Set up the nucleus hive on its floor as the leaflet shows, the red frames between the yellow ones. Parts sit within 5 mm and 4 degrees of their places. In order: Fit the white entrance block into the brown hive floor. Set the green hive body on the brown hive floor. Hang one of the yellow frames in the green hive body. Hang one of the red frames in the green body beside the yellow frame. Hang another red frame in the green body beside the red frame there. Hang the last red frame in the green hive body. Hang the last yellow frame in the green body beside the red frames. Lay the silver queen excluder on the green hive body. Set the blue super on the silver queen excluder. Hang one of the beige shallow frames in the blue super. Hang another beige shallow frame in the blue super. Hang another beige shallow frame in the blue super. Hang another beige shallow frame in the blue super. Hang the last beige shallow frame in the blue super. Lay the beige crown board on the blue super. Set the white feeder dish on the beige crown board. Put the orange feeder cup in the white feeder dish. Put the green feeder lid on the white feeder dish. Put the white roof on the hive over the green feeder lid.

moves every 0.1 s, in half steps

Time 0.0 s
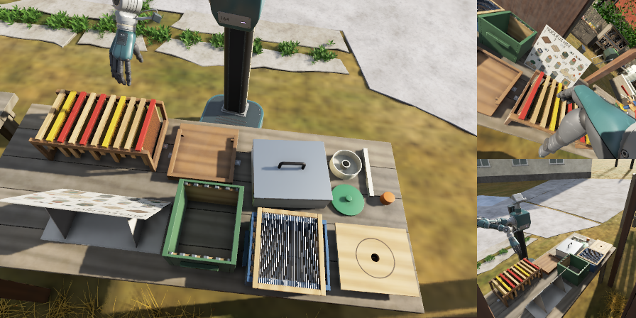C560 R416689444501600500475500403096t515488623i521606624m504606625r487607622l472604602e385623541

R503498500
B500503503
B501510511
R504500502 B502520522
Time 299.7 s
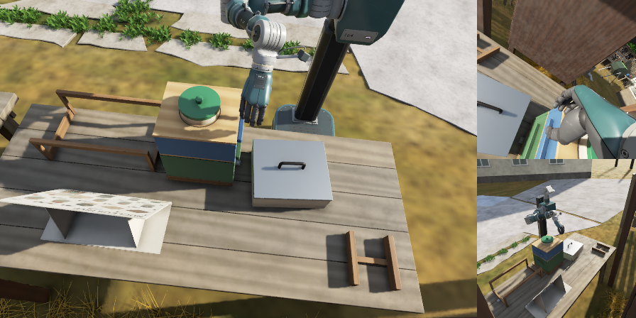C560 R523671386500600500480500402040t515520625i521574626m504576625r488575622l473576609e504650484

R622552474499468498500t500502499i500496499e513508463
R617562475500470500500t500501500i500499500
R610574476500472500500
R597590479500476500500
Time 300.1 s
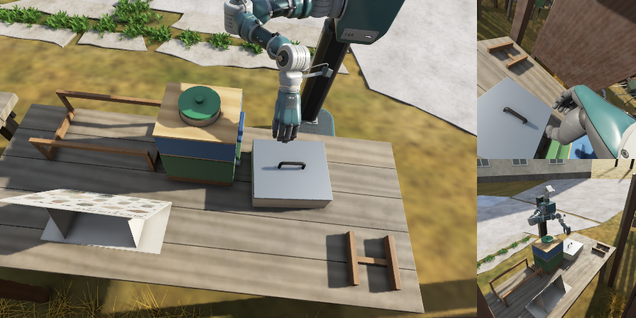C560 R549686379500600500504500400036t515521624i521572626m504573625r488573622l473575609e507652476

R580604483499478498500
R562614487499484498500e512536477
R545618491500488500500e512536480
R529608497e508534488
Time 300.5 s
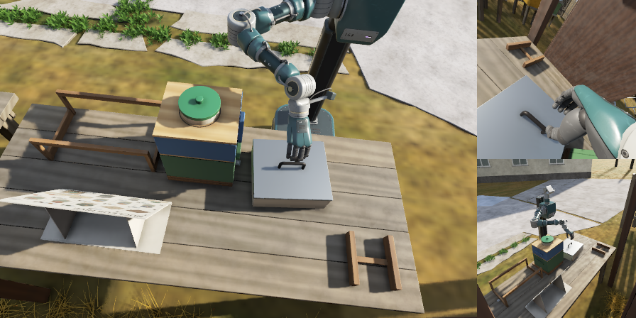C560 R561709376500600500514500401037t515521625i521572626m504573625r488573622l473575609e510659470

R516586500
R507554502497498500500
R501526502
R500506503500500500500
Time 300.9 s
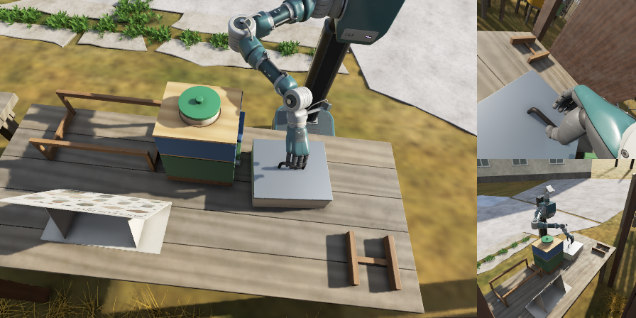C560 R562719376500600499515499401037t515521625i521572626m504573625r488573622l473575609e511664469

hold
hold
hold
R503520500
R503542500
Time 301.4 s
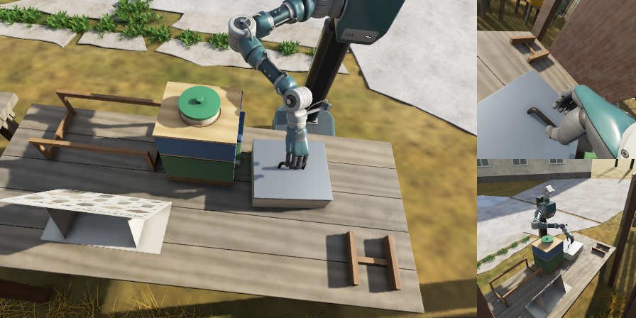C560 R562720376500600500515500401037t515521625i521572626m504573625r488573622l473575609e511665469

R501552502500502500500
R501540502
R503522503
hold
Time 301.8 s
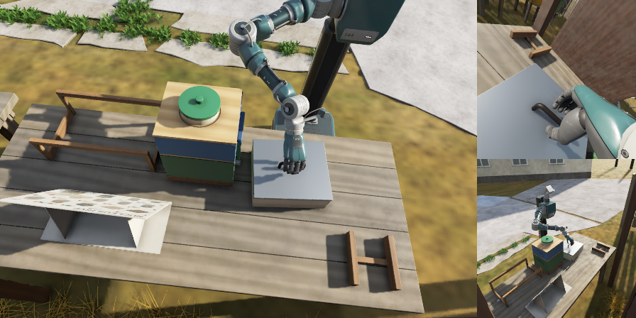C560 R562729376500600500514500401037t515521625i521572626m504573625r488573622l473575609e512668469

hold
hold
Rt500505500i500494500m500495500r500495500l500496500
hold
Rt500505500i500494500m500495500r500495500l500496500
